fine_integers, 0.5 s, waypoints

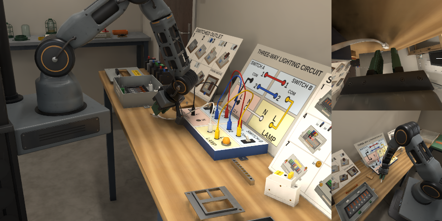R 421 -16 40, -8 70 -71, -99 -10 2, 23. Base. Camera -266 -1045 492, 54 77 -35, 82 -57 1
42101,-1562,3966,-18638,16960,7816,2272,0,0,0

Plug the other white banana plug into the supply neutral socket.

41969,-797,2034,-18611,17052,7713,2200,24,0,-3
